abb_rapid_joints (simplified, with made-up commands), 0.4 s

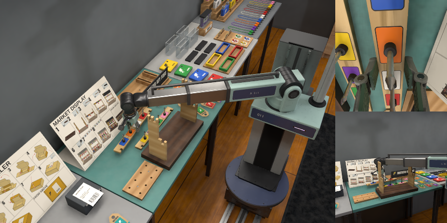R joints 54 87 175 173 -9 -92 -58, 485 -659 848, -17 -2 -99, 7 -100 1, 39. Torso joints 626. Base. Camera 1497 107 2148, -64 -35 -68, -48 87 0
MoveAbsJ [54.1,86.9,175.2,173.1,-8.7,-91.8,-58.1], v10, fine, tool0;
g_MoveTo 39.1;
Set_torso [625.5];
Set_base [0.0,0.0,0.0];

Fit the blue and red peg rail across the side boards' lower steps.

MoveAbsJ [50.4,94.5,147.2,145.1,-17.3,-88.8,-53.1], v300, fine, tool0;
g_MoveTo 28.4;
Set_base [-0.1,0.0,0.0];
